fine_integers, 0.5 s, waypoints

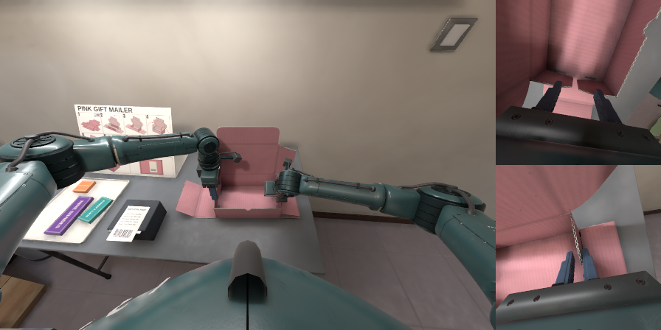R 503 -110 37, 50 2 -86, 1 -100 -1, 16. L 482 115 83, -3 -1 -100, -100 0 3, 61. Base. Head 0 44. Camera 109 0 564, 72 0 -69, 0 -100 0
50322,-11026,3652,-30183,-72,-8136,1586,48229,11508,8304,22037,-22026,-221,6081,0,0,0,-13,7682

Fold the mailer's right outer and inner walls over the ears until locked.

49375,-12153,11049,-30346,137,-3509,6664,47881,11608,6909,21993,-21962,-427,6188,1,-2,0,-9,7682
